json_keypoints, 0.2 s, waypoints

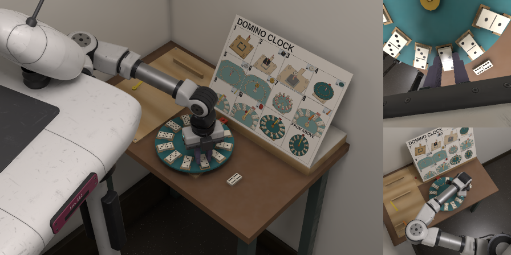R 586 -151 50, 0 0 -100, 70 -72 0, 21. Base. Camera -527 -735 1422, 62 35 -70, 47 -88 -2
{"arm": {"points": [585.1, -150.9, 169.8, 571.2, -136.3, 49.8, 599.8, -165.5, 49.9]}, "base": [0.0, 0.0, 0.000]}

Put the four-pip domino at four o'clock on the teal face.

{"arm": {"points": [585.0, -150.8, 163.9, 578.5, -143.7, 43.9, 592.4, -158.0, 44.0]}, "base": [-0.2, -0.1, 0.000]}
